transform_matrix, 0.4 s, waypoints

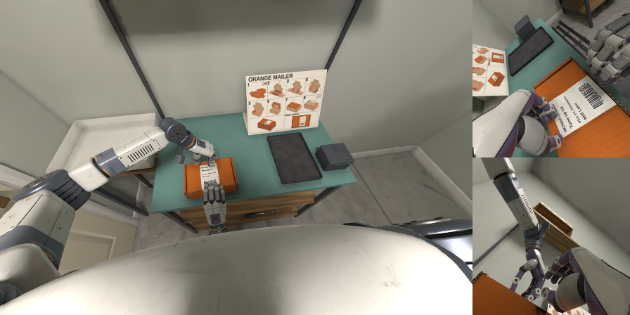R 363 59 963, 99 2 -10, 10 0 99, 14, tips 15 32 124, 21 62 125, 4 61 126, -12 62 122, -27 64 109. L 489 75 944, 0 18 -98, -4 98 18, 27, tips 15 -26 125, 21 -68 126, 4 -69 126, -12 -67 121, -27 -69 109. Base. Head -9 57. Camera 113 -11 1543, 54 -8 -84, -15 -99 0
right matrix: -0.023 0.101 0.995 0.363 1.000 -0.002 0.023 0.059 0.005 0.995 -0.101 0.963; gripper: 0.014; thumb: 0.015 0.032 0.124; index: 0.021 0.062 0.125; middle: 0.004 0.061 0.126; ring: -0.012 0.062 0.122; little: -0.027 0.064 0.109
left matrix: -0.999 -0.040 -0.003 0.489 -0.040 0.982 0.184 0.075 -0.004 0.184 -0.983 0.944; gripper: 0.027; thumb: 0.015 -0.026 0.125; index: 0.021 -0.068 0.126; middle: 0.004 -0.069 0.126; ring: -0.012 -0.067 0.121; little: -0.027 -0.069 0.109
base: 0.000 0.000 0.000
head: -0.151 1.001

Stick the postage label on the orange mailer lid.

right matrix: -0.023 0.264 0.964 0.370 1.000 0.007 0.022 0.059 -0.001 0.964 -0.264 0.962; little: -0.027 0.063 0.109
left matrix: -0.999 -0.045 -0.009 0.491 -0.046 0.976 0.212 0.081 0.000 0.212 -0.977 0.929; gripper: 0.035; index: 0.020 -0.081 0.128; middle: 0.004 -0.072 0.128; ring: -0.012 -0.068 0.121
head: -0.150 1.000
